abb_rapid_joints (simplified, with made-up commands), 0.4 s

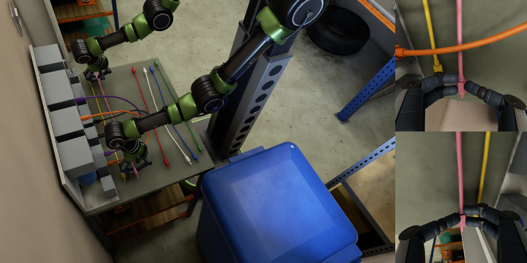R joints 4 23 51 -15 -106 -4, 546 -308 24, 14 -20 -97, 99 9 12, 4, tips 0 -9 126, 12 11 131, -12 13 131. L joints -6 22 53 -10 -108 4, 541 222 24, 15 20 -97, -99 11 -13, 8, tips 0 13 128, 12 -12 130, -12 -12 130. Torso joints 767. Base. Camera 640 678 1084, -33 -42 -84, -89 43 14
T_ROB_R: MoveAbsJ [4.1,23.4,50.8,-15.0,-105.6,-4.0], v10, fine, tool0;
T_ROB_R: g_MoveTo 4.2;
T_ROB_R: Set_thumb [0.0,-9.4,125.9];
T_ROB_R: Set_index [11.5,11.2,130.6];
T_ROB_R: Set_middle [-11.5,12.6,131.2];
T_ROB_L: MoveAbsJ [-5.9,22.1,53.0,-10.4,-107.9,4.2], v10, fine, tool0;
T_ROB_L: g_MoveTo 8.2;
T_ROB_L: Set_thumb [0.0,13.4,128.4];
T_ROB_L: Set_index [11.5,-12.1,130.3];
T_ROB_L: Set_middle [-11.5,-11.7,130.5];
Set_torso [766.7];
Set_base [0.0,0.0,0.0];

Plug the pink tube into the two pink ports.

T_ROB_R: MoveAbsJ [5.4,15.1,64.4,-14.1,-109.0,-7.5], v150, fine, tool0;
T_ROB_R: g_MoveTo 0.0;
T_ROB_R: Set_thumb [0.0,10.4,109.1];
T_ROB_R: Set_index [11.5,-8.4,116.8];
T_ROB_R: Set_middle [-11.5,-9.0,117.0];
T_ROB_L: MoveAbsJ [-5.4,13.5,66.7,-9.2,-110.2,2.3], v150, fine, tool0;
T_ROB_L: g_MoveTo 0.0;
T_ROB_L: Set_thumb [0.0,6.4,124.4];
T_ROB_L: Set_index [11.5,-5.1,127.3];
T_ROB_L: Set_middle [-11.5,-5.7,127.5];
Set_base [-0.1,0.0,0.0];
